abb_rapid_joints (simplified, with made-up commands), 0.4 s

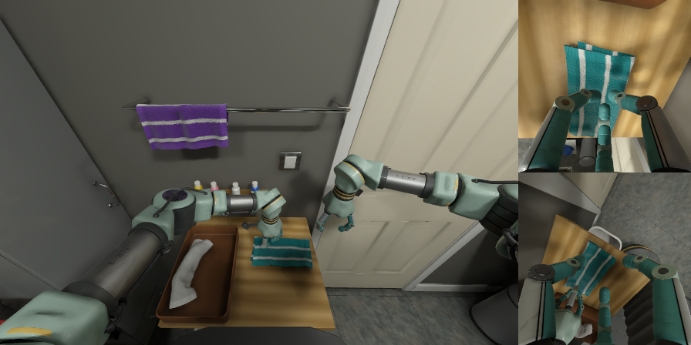R joints 90 47 -97 104 -125 97 28, 513 -252 208, 8 0 -100, -100 1 -8, 61, tips 0 -39 147, 34 19 147, -33 19 146. L joints 77 3 -102 71 -128 86 84, 534 -41 75, 8 0 -100, 81 59 6, 13, tips 0 15 147, 13 -7 147, -13 -7 146. Torso joints 506. Base. Head 0 35. Camera 116 -3 708, 82 0 -58, 0 -100 0
T_ROB_R: MoveAbsJ [90.4,47.2,-97.0,103.8,-125.0,96.7,28.4], v10, fine, tool0;
T_ROB_R: g_MoveTo 61.3;
T_ROB_R: Set_thumb [0.0,-38.7,146.9];
T_ROB_R: Set_index [33.5,19.1,146.9];
T_ROB_R: Set_middle [-33.4,19.3,146.5];
T_ROB_L: MoveAbsJ [77.3,2.6,-102.2,71.3,-127.9,85.7,83.5], v10, fine, tool0;
T_ROB_L: g_MoveTo 13.4;
T_ROB_L: Set_thumb [0.0,15.0,146.9];
T_ROB_L: Set_index [12.6,-7.2,146.5];
T_ROB_L: Set_middle [-12.6,-7.2,146.3];
Set_torso [506.3];
Set_base [0.0,0.0,0.0];
Set_head [0.0,34.9];

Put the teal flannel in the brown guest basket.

T_ROB_R: MoveAbsJ [102.2,50.1,-95.0,110.0,-121.8,106.5,26.4], v300, fine, tool0;
T_ROB_R: g_MoveTo 61.4;
T_ROB_R: Set_thumb [0.0,-38.8,146.9];
T_ROB_R: Set_index [33.6,19.1,146.8];
T_ROB_R: Set_middle [-33.6,19.2,146.4];
T_ROB_L: MoveAbsJ [75.5,-0.7,-99.7,70.2,-133.2,88.1,104.8], v60, fine, tool0;
T_ROB_L: g_MoveTo 13.9;
T_ROB_L: Set_thumb [0.0,14.7,146.8];
T_ROB_L: Set_index [13.0,-7.3,146.7];
T_ROB_L: Set_middle [-12.9,-7.5,146.4];
Set_head [-0.1,34.9];
